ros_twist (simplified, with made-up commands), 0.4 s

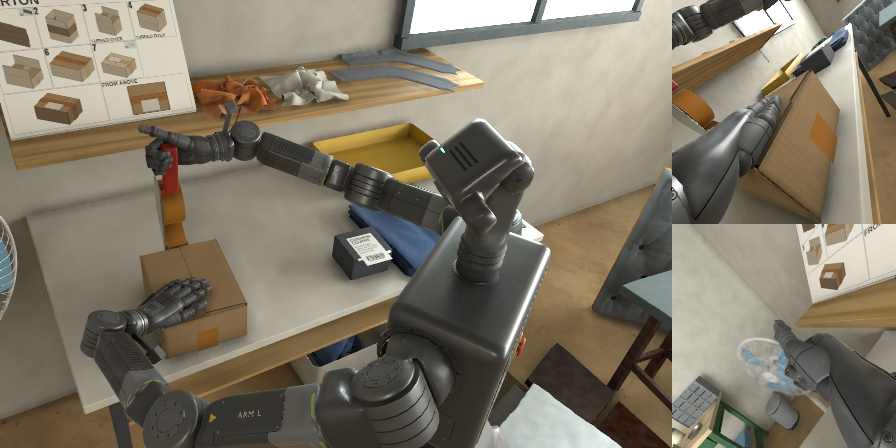R 693 -34 1163, -11 98 -13, 99 12 8, 0, tips 66 94 79, 22 44 73, 5 42 70, -12 44 73, -30 52 82. L 558 54 848, 0 -45 -90, 2 90 -45, 29, tips 50 -105 74, 27 -145 95, 5 -153 102, -17 -145 97, -40 -123 85. Base. Camera -81 680 1805, 34 -72 -60, -86 -49 10

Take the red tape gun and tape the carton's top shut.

right_twist: {linear: {x: -0.003, y: 0.002, z: 0.007}, angular: {x: 0.00, y: -0.01, z: -0.01}}
right_gripper: {position: 0.000}
right_thumb: {thumb_x: 0.000, thumb_y: 0.000, thumb_z: 0.000}
right_index: {index_x: 0.000, index_y: 0.000, index_z: 0.000}
right_middle: {middle_x: 0.000, middle_y: 0.000, middle_z: 0.000}
right_ring: {ring_x: 0.000, ring_y: 0.000, ring_z: 0.000}
right_little: {little_x: 0.000, little_y: 0.000, little_z: 0.000}
left_twist: {linear: {x: 0.000, y: 0.000, z: 0.000}, angular: {x: 0.00, y: 0.00, z: 0.00}}
left_gripper: {position: 0.028}
left_thumb: {thumb_x: 0.000, thumb_y: 0.000, thumb_z: 0.000}
left_index: {index_x: 0.000, index_y: 0.000, index_z: 0.000}
left_middle: {middle_x: 0.000, middle_y: 0.000, middle_z: 0.000}
left_ring: {ring_x: 0.000, ring_y: 0.000, ring_z: 0.000}
left_little: {little_x: 0.000, little_y: 0.000, little_z: 0.000}
cmd_vel: {linear: {x: 0.000, y: 0.000}, angular: {z: 0.000}}
